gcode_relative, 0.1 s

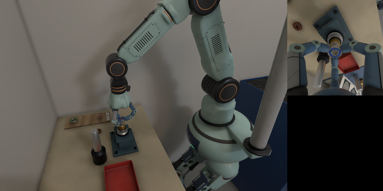R 415 36 129, 0 0 -100, -58 81 0, 27, tips 0 -23 131, 19 11 131, -18 9 131. Base. Camera 395 576 570, -12 -85 -51, -99 14 0

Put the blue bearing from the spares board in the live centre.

G91 G1 X0.6 Y0.7 Z-3.0 A0.0 B0.0 C0.0 S12.3
